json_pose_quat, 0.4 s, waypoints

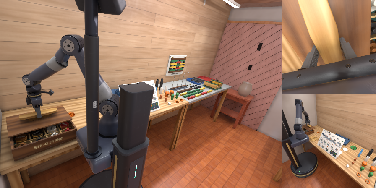R 376 331 146, 0 1 -100, -100 -6 0, 52. Base. Camera -592 360 688, 69 -61 -39, -62 -78 12
{"arm": {"position": [0.376, 0.331, 0.146], "rotation": [0.003, -0.729, 0.684, 0.001], "gripper": 0.052}, "base": [0.000, 0.000, 0.000]}

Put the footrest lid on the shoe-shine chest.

{"arm": {"position": [0.310, 0.328, 0.144], "rotation": [-0.001, -0.729, 0.684, 0.000], "gripper": 0.042}}
